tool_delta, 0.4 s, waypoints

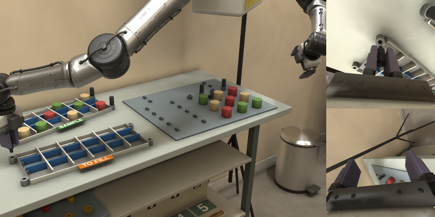R 559 485 1491, -7 69 72, 23 71 -67, 94. L -464 570 1005, 0 100 1, 45 -1 89, 17. Base. Camera 644, 0 42 91, 100 0 0

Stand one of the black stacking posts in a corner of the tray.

R501500500 L500499509501500500483 B500500500
